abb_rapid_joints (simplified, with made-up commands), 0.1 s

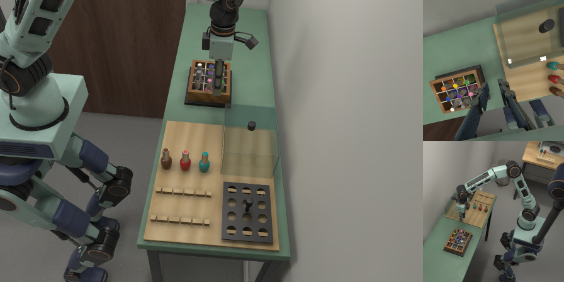R joints 15 31 42 97 -23 60 35, 508 146 134, 1 1 -100, -1 -100 -1, 27. Torso joints 333. Camera 482 -634 779, 2 65 -76, 100 5 7
MoveAbsJ [14.9,30.7,42.4,97.3,-22.8,60.5,35.2], v10, fine, tool0;
g_MoveTo 27.4;
Set_torso [333.5];

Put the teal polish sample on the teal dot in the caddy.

MoveAbsJ [21.6,28.2,42.7,100.5,-21.5,59.6,29.1], v300, fine, tool0;
